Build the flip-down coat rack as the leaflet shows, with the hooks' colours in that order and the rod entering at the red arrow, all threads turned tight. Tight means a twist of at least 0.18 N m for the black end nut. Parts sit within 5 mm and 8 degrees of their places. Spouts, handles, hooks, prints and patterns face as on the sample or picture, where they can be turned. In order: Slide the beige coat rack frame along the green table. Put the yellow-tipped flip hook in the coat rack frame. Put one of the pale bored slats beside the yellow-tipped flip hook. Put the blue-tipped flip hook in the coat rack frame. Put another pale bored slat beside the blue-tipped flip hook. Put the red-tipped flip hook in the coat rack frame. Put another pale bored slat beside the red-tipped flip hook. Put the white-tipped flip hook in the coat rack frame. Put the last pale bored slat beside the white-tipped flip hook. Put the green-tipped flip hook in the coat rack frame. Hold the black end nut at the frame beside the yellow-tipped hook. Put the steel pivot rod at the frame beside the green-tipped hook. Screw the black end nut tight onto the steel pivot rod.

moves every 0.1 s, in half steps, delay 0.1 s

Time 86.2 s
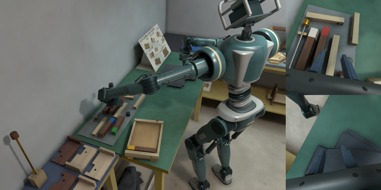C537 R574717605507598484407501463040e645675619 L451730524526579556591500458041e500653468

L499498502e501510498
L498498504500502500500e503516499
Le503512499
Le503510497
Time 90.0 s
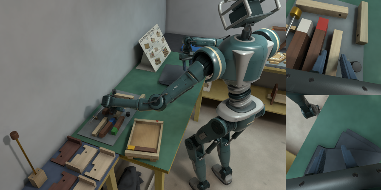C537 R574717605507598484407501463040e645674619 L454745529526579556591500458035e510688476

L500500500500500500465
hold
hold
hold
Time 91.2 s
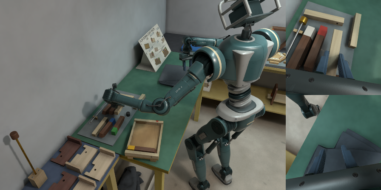C537 R574717605507598484407501464040e645674619 L456731524518579558595500470024e514688467

L541490420501446498500e603540424
L543500412500440500500
L543502410500438500500
L544502408500440500500
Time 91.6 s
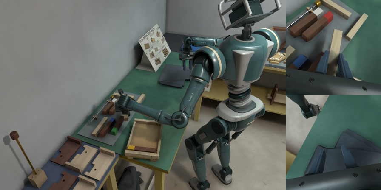C537 R574717605507598484407501464040e645674619 L465729506493579561599500512024e536696451

L544500408500440500500
L544502408500440500500e616522487
L545502406500440500500e613520499
L545502406501440498500e609514508
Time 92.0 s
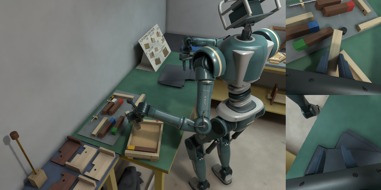C537 R574717605507598484407501464040e645674619 L475729486466579551584500555024e562702444

L546502404501440498500
L546502404500440500500
L548502405500440500500
L544502413500446500500
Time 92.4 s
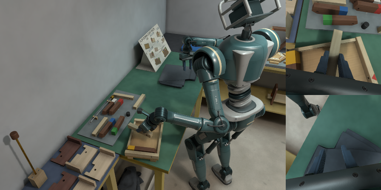C537 R574717605507598484407501463040e645674619 L486729465447579531551500586024e585703447

L537502424500454500500
L528502443500466500500e535506525
L519500463500476500500
L511500481500486500500
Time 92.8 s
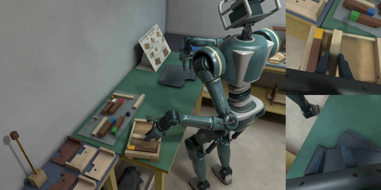C537 R574717605507598484407501463040e645675619 L494729450440579514522500598024e597704453

hold
hold
hold
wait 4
L481510502497500492500
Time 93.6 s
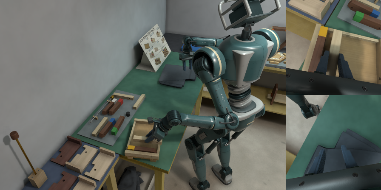C537 R574717605507598484407501463040e645675619 L494729449440579511518500598024e599704454

L465520504497500488500
L472522505498500490500
L490520502
L500518500
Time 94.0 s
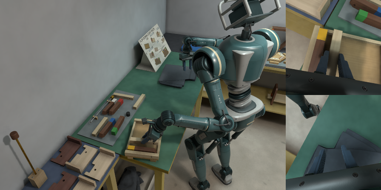C537 R573717605507598484407501464040e645675619 L489733449445583510518500598024e592705451

L502518501
L497512501
L493506501
L496506500501500507500
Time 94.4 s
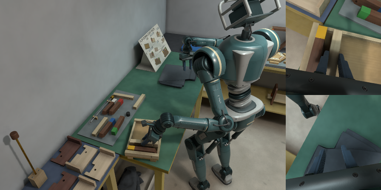C537 R574717605507598484407501464040e645675619 L489736450445583510518500598024e592706453

L501512498503500512500
L503516499502500510500
L502516501
hold
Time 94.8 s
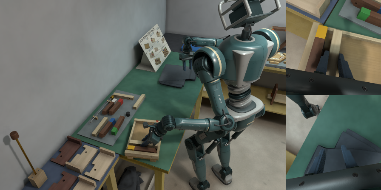C537 R574717605507598484407501464040e645675619 L489738450440579511518500598024e594707455

hold
L501500498
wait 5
L503498499
hold
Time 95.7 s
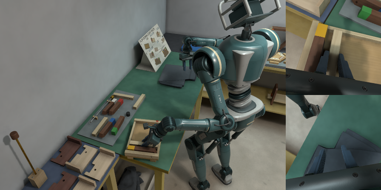C537 R574717605507598484407501463040e645675619 L489740450440579511518500598024e595707456

hold
hold
L500500500500500500510
L500500500500500500506
hold
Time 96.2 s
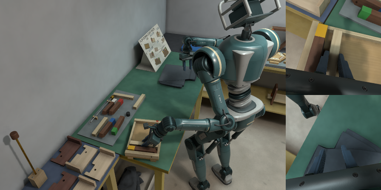C537 R574717605507598484407501463040e645675619 L489740449440579511518500598024e595707456

L500500500
L500492500
L500478500
L492466507499508497500
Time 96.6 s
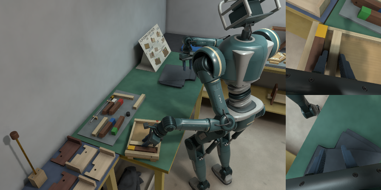C537 R574717605507598484407501463040e645675619 L489738449440579511518500598030e595707456

L477460520498522495500
L462466535496538494500
L448482547495552491500e413478449
L440494554492562488500e394474454
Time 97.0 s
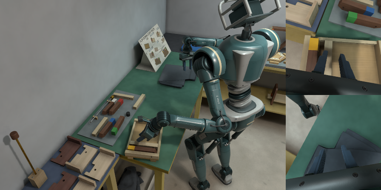C537 R574717605507598484407501463040e645675619 L483731455446582521538501593030e588704448

L437498557492564488500e383468462
L437498555492564490500e383464473
L438498553489564491500e381462485
L439498551488564492500e379458500
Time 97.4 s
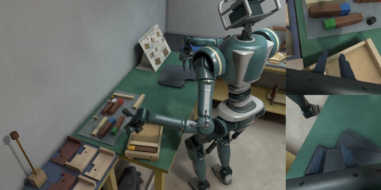C537 R574717605507599484407501463040e645675619 L469731466468587537577501564030e563697439

L437496551487564494500
L437496551486564496500
L438498549486564498500
L436498548487564500500
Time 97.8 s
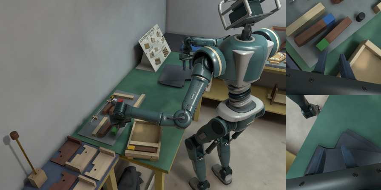C537 R574717605507599484407501464040e645674619 L456731477491592538598501521030e537687441

L436498548487564500500
L441496539488556503500
L451496530489546504500e432454563
L461498522492538503500e448468562
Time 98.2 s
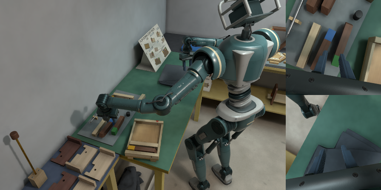C537 R574717605507599484407501464040e645674619 L443731486507595529597501476030e514673453

L471500515493528501500
L479500508495518502500
L489498504
hold
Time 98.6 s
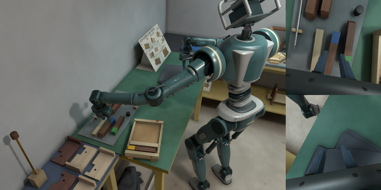C537 R574717605507599484407501463040e645674619 L437730489511597524591500458030e505668464

L499502502500500500500
L499502502
hold
hold
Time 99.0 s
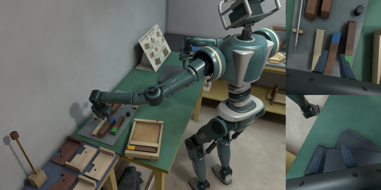C537 R574717605507598484407501463040e645674619 L437730489511597523591500458030e504668465

hold
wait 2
L499514497500500500510
L498530495
L498542495
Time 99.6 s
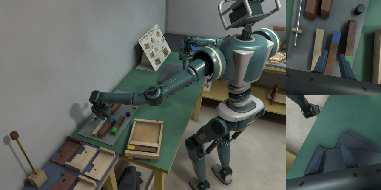C537 R574717605507598484407501463040e645674619 L437732489511597524591500458035e504668465

L496546494
L497540497
L501528498
L500514500
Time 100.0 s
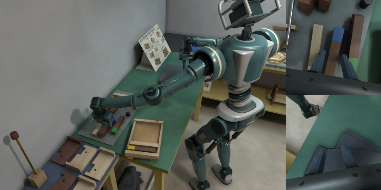C537 R574717605507598484407501463040e645674619 L436741489511597524591500458040e504672470

L500504500
hold
hold
hold
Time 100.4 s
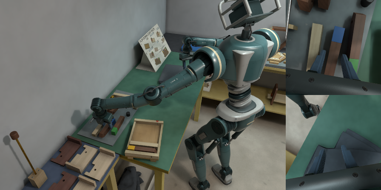C537 R574717605507598484407501464040e645674619 L436742489511597523591500458040e504672471

hold
L499500497
hold
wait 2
L500500500500500500460
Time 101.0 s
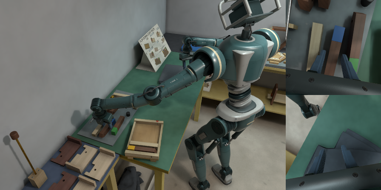C537 R574717605507598484407501464040e645674619 L436742488511597523591500458040e504672471

hold
hold
hold
hold
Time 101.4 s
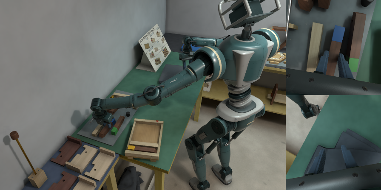C537 R574717605507598484407501463040e645674619 L436742488511597523591500458024e504672471

hold
L499490502
L499476502
L501454498
L505432498500496500500
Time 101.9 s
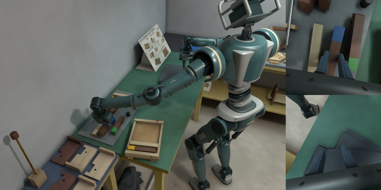C537 R574717605507598484407501463040e645674619 L436740488511597523591500458024e504671470

L512434497501490498500e513474451
L522460495501482498500e525496450
L527480490501476498500e533516451
L527486484500472500500
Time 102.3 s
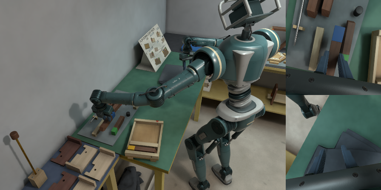C537 R574717605507598484407501463040e645675619 L439728487509597524594500465024e507667460

L528486482500472500500
L539490478500462500500
L554498468501444498500
L565502459501434498500
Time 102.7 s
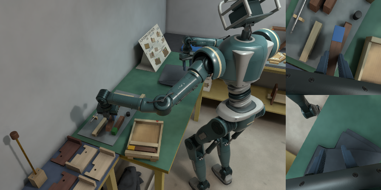C537 R574717605507598484407501464040e645675619 L446725483503597526599500489024e516673450

L566502457500432500500
L567502458500432500500
L567502458501432498500
L567502458501432498500
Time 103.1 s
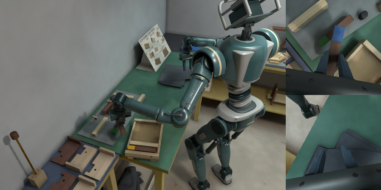C537 R574717605507598484407501464040e645675619 L460725474489597524592501538024e536684439

L567504458501432498500e586538491
L568504456501432498500
L568502456501432498500
L563502458500436500500
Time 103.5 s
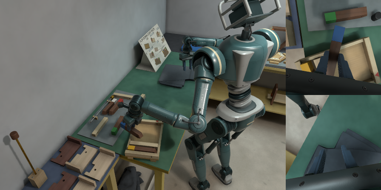C537 R574717605507598484407501464040e645675619 L475726465479596516561500579024e555692437

L555504466500444500500
L542502475501458498500e547504499
L528502482501472498500
L516500490498486499500
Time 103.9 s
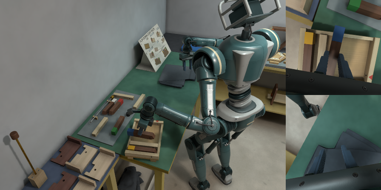C537 R574717605507598484407501463040e645675619 L487726458475596507524500597024e570695437

hold
hold
hold
L508510497501500498500
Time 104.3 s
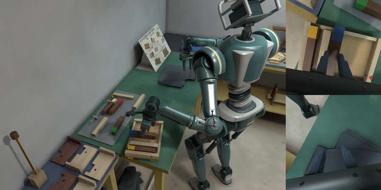C537 R574717605507598484407501463040e645675619 L489726457475597504518500598024e572695437

L514520493
L511526494
L503524497
L500524500
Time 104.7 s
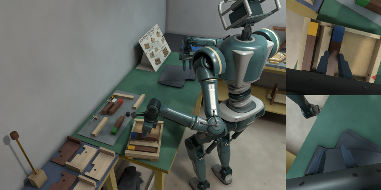C537 R574717605507598484407501463040e645675619 L491730456475597505518500598024e575696438

L498524499
L496522498
L495518498
L494510489
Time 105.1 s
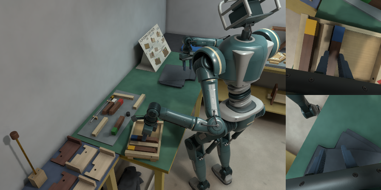C537 R574717605507598484407501464040e645675619 L491735455475597505518500598024e576697439

L495504482
L497500479
L496500480
L497502488
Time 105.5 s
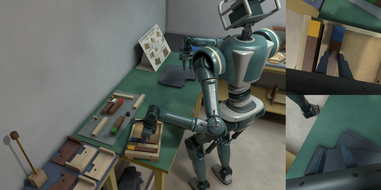C537 R574717605507598484407501464040e645675619 L490736452475597505518500598024e576697438

hold
hold
hold
L500502500500500500516
hold
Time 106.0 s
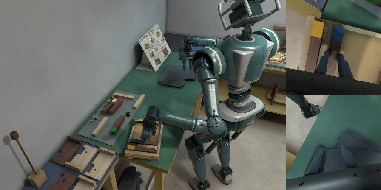C537 R574717605507598484407501464040e645675619 L489737451475597505518500598024e576696438

hold
L500500500
hold
hold
L500492500
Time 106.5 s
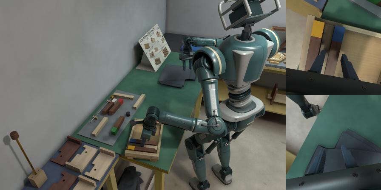C537 R574717605507598484407501464040e645675619 L489737451475597505518500598040e576696438

L501478503
L499472522501512503500
L494476552504528506500
L489486581505544509500e485504504
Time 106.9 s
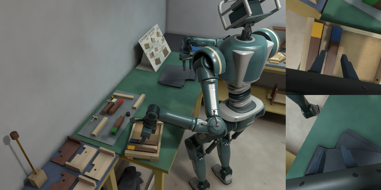C537 R574717605507598484407501463040e645675619 L489733452475597506521500598040e575695437

L488494602506556511500e477508507
L487498615508560512500e470508508
L489500616508562510500e461506509
L491500617509562509500
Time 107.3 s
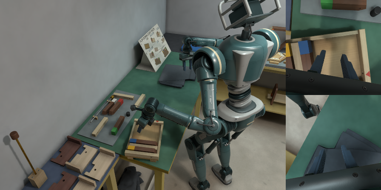C537 R574717605507598484407501464040e645675619 L487731473472594520556499583040e570697438

L492500615511562509500
L492498615512562508500
L493498616513562506500
L494498614514560504500
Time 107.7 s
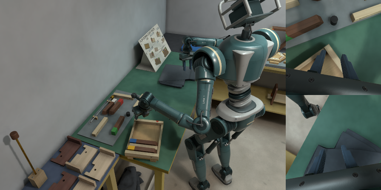C537 R574717605507599484407501463040e645674619 L485731499480590539588499548040e558697440

L494498614516560503500e421504539
L497498613514562502500e417502548
L498498611515562500500e411496556
L497498602513556500500e415492560
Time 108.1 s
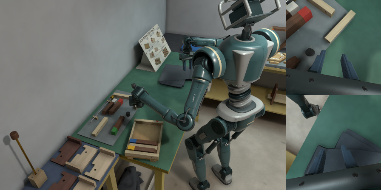C537 R574717605507599484407501463040e645674619 L483731524500585553600499503040e540697448

L497498589512550499500e428490562
L497496569510540498500
L498498548507526499500
L499500526504514500500
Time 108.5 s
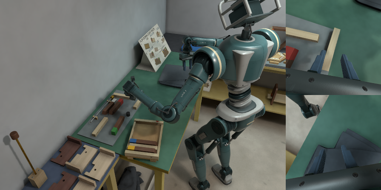C537 R574717605507599484407501464040e645674619 L483731543522580556594499465040e524695461

L499500511
hold
hold
hold
hold
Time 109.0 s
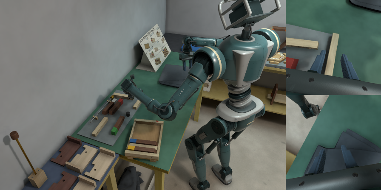C537 R574717605507598484407501463040e645674619 L482731547525579556591500459040e522695464

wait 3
L505512509
L510526518
L512536523
L510540522
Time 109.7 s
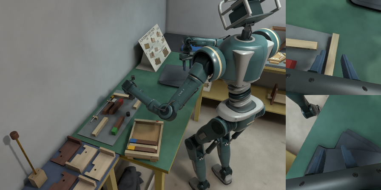C537 R574717605507598484407501464040e645674619 L484733549525579556591500459040e522696465

L505540513
L500534504
L500528500
L501524498
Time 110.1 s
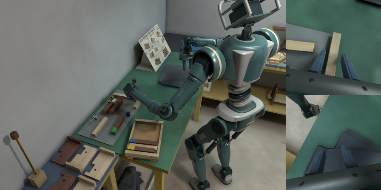C537 R574717605507598484407501463040e645674619 L485742552525579556591500459040e523698467

L500514500
hold
L500500500
hold
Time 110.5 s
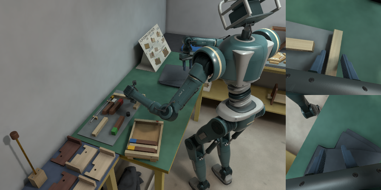C537 R574717605507598484407501464040e645674619 L485745552525579556591500459040e524699468

L501500498500500500460
hold
L500500500
hold
hold
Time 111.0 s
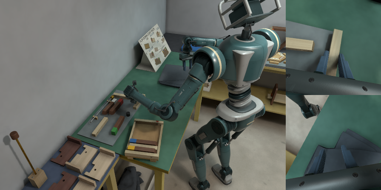C537 R574717605507598484407501464040e645674619 L485745552525579556591500459024e524699468

hold
L500498500
L500486500
L500470500e497498497
L499450497500498500500e495492491
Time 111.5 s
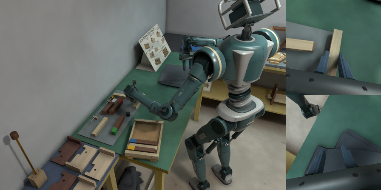C537 R574717605507598484407501463040e645674619 L485743552525579556591500459024e524699467

L501436489500492500500e499486478
L505438460500476500500e525490450
L509454432500458500500e559502428
L512478411501448498500e588512424
